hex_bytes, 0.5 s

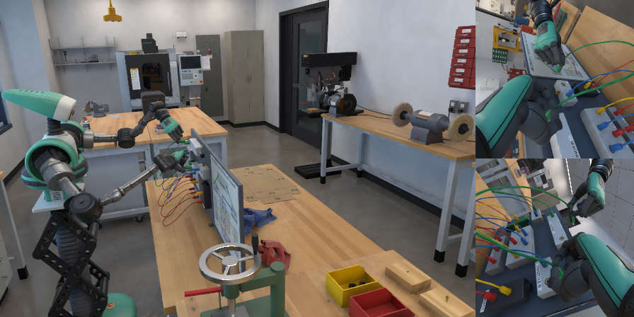R -269 536 1524, 47 70 53, -20 -50 84, 0, tips 17 39 106, 19 52 108, 7 44 65, -10 43 58, -22 41 53. L -313 453 1673, 46 87 17, -32 -1 95, 0, tips 17 -38 106, 19 -50 108, 6 -45 63, -10 -43 56, -21 -41 51. Base. Camera 854, -1 31 95, 100 4 0

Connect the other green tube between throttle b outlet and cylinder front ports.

78C7AF7FD7FF813811FE88008008008008008008008008008008008008008008007AD78D8137F6800814FFC7F483381A7F47CF819800800800800800800800800800800800800
